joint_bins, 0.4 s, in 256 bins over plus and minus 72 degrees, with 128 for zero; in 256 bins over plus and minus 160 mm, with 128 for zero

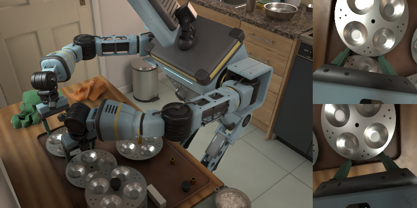R joints 127 34 -93 72 -75 82 -52, 633 -196 18, 0 24 -97, 100 -2 -1, 83. L joints 126 4 -91 52 -77 80 -44, 638 -20 18, -1 -26 -97, -100 2 0, 83. Torso joints 307. Base. Camera 911 746 796, -52 -62 -59, -77 64 0

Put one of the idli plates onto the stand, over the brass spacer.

133 129 130 132 130 133 133 190 133 129 130 131 130 133 130 190 128 128 128 128
